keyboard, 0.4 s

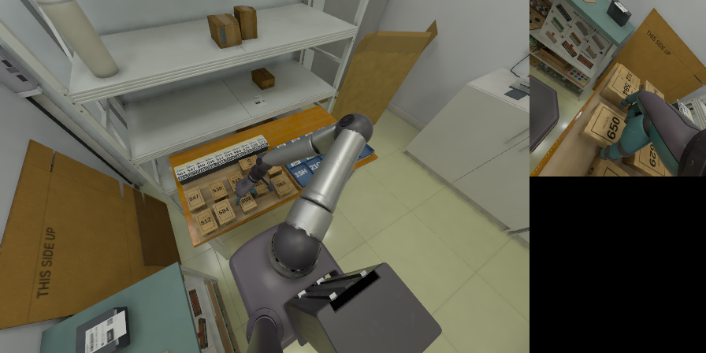R -90 787 394, 0 100 0, -87 0 -49, 60, tips 15 -4 124, 15 98 125, 6 43 74, -10 40 66, -21 40 59. Base. Camera 1620, 0 83 56, 100 0 0

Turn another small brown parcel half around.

> f13 s1
